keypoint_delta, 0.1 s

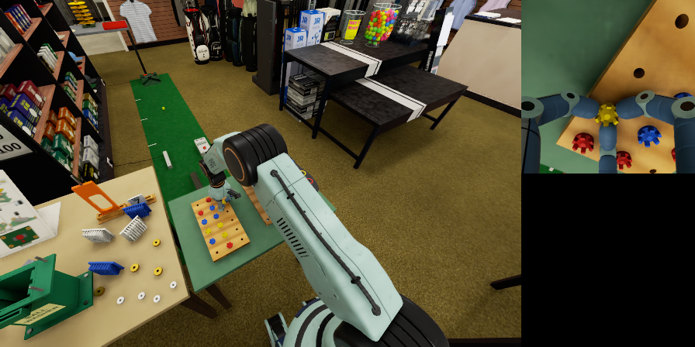R -170 757 476, 1 100 -1, -83 0 -55, 19, tips 0 -18 132, 15 9 132, -14 8 131. Base. Camera 773, 0 76 66, 100 0 0

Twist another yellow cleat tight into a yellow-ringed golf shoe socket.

R500499500488500492513500508t500507496i490494494m509495494
